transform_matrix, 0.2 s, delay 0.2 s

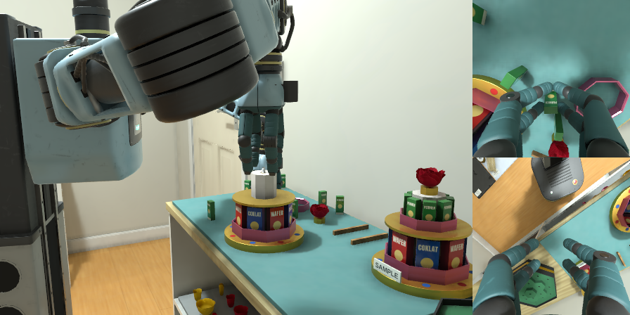R 327 -202 277, 0 0 -100, 36 93 0, 35, tips 19 -26 131, 19 25 131, -19 26 131, -19 -26 131. L 450 324 65, -1 0 -100, 66 75 0, 0, tips 18 10 128, 19 -5 127, -19 -17 130, -19 16 131. Base. Camera 195 -814 398, 14 97 -18, 99 -15 -2
right matrix: -0.932 0.363 0.002 0.327 0.363 0.932 0.001 -0.202 -0.002 0.002 -1.000 0.277; gripper: 0.035; thumb: 0.019 -0.026 0.131; index: 0.019 0.025 0.131; middle: -0.019 0.026 0.131; ring: -0.019 -0.026 0.131
left matrix: -0.748 0.664 -0.005 0.450 0.664 0.748 -0.001 0.324 0.003 -0.004 -1.000 0.065; gripper: 0.000; thumb: 0.018 0.010 0.128; index: 0.019 -0.005 0.127; middle: -0.019 -0.017 0.130; ring: -0.019 0.016 0.131
base: 0.000 0.000 0.000

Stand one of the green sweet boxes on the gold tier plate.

right matrix: -0.932 0.363 0.002 0.327 0.363 0.932 0.001 -0.202 -0.001 0.002 -1.000 0.277; thumb: 0.019 -0.025 0.131; ring: -0.019 -0.025 0.131
left matrix: -0.566 0.824 -0.003 0.449 0.824 0.566 -0.002 0.314 0.000 -0.003 -1.000 0.108; gripper: 0.016; thumb: 0.018 0.016 0.131; index: 0.019 -0.016 0.132; middle: -0.019 -0.016 0.131; ring: -0.019 0.016 0.132
